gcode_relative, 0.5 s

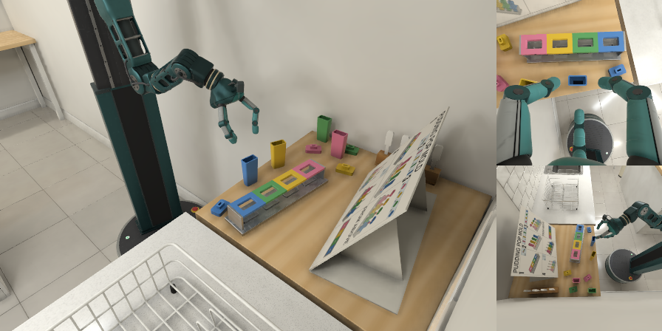R 575 180 1069, 51 6 -86, -34 -91 -26, 69, tips 0 -43 153, 37 21 153, -37 21 153. Base. Camera 1302 -195 1549, -71 39 -59, 51 86 -5

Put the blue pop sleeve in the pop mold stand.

G91 G1 X11.6 Y5.0 Z-67.6 A0.1 B-0.3 C-0.5 S69.1
